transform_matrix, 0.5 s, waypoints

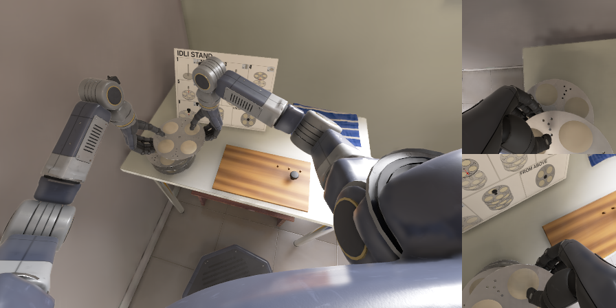R 556 -56 171, 11 67 -73, -6 -73 -68, 26, tips 15 26 125, 21 67 125, 5 67 125, -12 68 122, -27 70 109. L 564 85 171, 4 -69 -73, -3 -73 69, 27, tips 15 -26 125, 21 -68 125, 4 -67 125, -13 -68 122, -28 -70 109. Base. Camera 101 -22 710, 50 -17 -85, -32 -95 0
right matrix: 0.993 -0.055 0.108 0.556 -0.114 -0.730 0.674 -0.056 0.042 -0.681 -0.731 0.171; gripper: 0.026; thumb: 0.015 0.026 0.125; index: 0.021 0.067 0.125; middle: 0.005 0.067 0.125; ring: -0.012 0.068 0.122; little: -0.027 0.070 0.109
left matrix: 0.999 -0.031 0.038 0.564 0.004 -0.728 -0.686 0.085 0.049 0.685 -0.727 0.171; gripper: 0.027; thumb: 0.015 -0.026 0.125; index: 0.021 -0.068 0.125; middle: 0.004 -0.067 0.125; ring: -0.013 -0.068 0.122; little: -0.028 -0.070 0.109
base: 0.000 0.000 0.000

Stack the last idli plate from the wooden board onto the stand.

right matrix: 0.999 0.047 0.017 0.590 0.023 -0.733 0.680 -0.008 0.044 -0.678 -0.733 0.158; gripper: 0.027; index: 0.021 0.066 0.125; middle: 0.004 0.067 0.125; ring: -0.013 0.068 0.121; little: -0.029 0.070 0.109
left matrix: 0.989 0.073 0.129 0.578 0.142 -0.729 -0.670 0.134 0.045 0.681 -0.731 0.157; gripper: 0.026; index: 0.021 -0.066 0.125; ring: -0.012 -0.067 0.121; little: -0.027 -0.070 0.109
base: 0.000 0.001 0.001
